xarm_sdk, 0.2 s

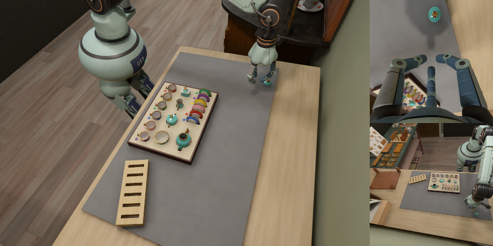R 641 -89 99, -1 0 -100, 54 -84 -1, 23, tips 0 -19 147, 17 9 146, -17 10 147. Base. Camera 658 -758 682, -28 53 -80, 93 36 -8
arm.set_servo_cartesian([641.0, -89.5, 98.6, -179.4, 0.5, 32.6])
arm.set_gripper_position(135)
arm.move_thumb(0.0, -19.2, 146.6)
arm.move_index(16.8, 9.5, 146.1)
arm.move_middle(-16.9, 9.7, 146.7)
base.move(0.0, 0.0, 0.0)

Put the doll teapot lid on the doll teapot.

arm.set_servo_cartesian([669.1, -42.2, 87.6, -179.6, 0.1, 33.0])
arm.set_gripper_position(137)
arm.move_thumb(0.0, -19.4, 146.7)
arm.move_index(17.2, 9.6, 146.3)
arm.move_middle(-17.0, 9.4, 146.5)
